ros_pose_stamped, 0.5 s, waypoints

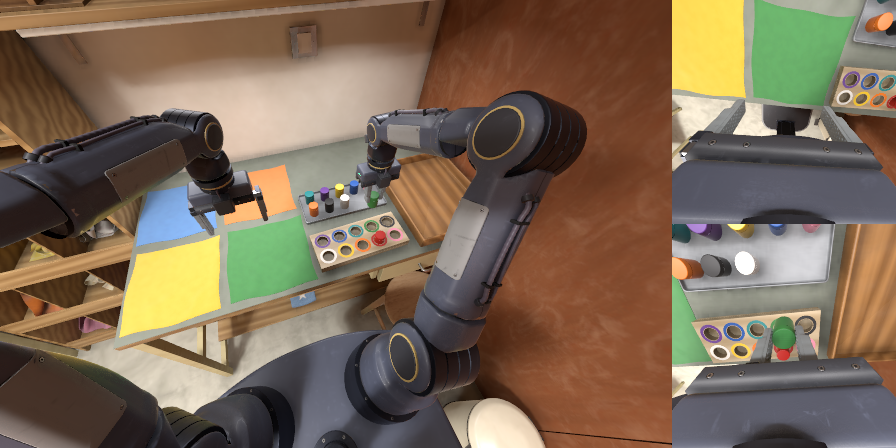R 488 -309 130, 0 0 -100, -1 -100 0, 31. L 440 67 229, 0 0 -100, 0 -100 0, 110. Base. Camera 43 -26 674, 57 -21 -80, -34 -94 0
right_pose: {position: {x: 0.4878, y: -0.3092, z: 0.1299}, orientation: {x: -1.000, y: 0.003, z: -0.002, w: 0.001}}
right_gripper: {position: 0.0310}
left_pose: {position: {x: 0.4405, y: 0.0666, z: 0.2286}, orientation: {x: -1.000, y: 0.000, z: 0.001, w: 0.001}}
left_gripper: {position: 0.1100}
base: {forward: 0.0000, left: 0.0000, turn_left: 0.000}

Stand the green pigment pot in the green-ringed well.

right_pose: {position: {x: 0.4529, y: -0.2983, z: 0.0838}, orientation: {x: -1.000, y: 0.003, z: 0.001, w: 0.002}}
right_gripper: {position: 0.0272}
